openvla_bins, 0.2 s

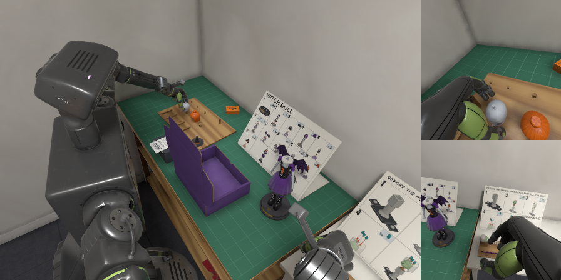R 238 241 636, -14 34 93, 94 -24 23, 17, tips 15 24 124, 16 69 126, 6 43 75, -10 40 66, -21 39 60. L -145 -200 1519, 35 72 59, -13 67 -74, 61, tips 15 -9 125, 24 -84 126, 6 -84 126, -10 -40 66, -22 -39 60. Base. Camera 954, -1 -74 -68

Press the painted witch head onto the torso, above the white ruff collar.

128 128 128 128 128 128 44 128 128 128 128 128 128 128 128 128 128 128 128 128 128 128 130 133 131 128 128 128 161 128 128 128 128 128 128 128 128 128 128 128 128 128 128 128 128 128 128
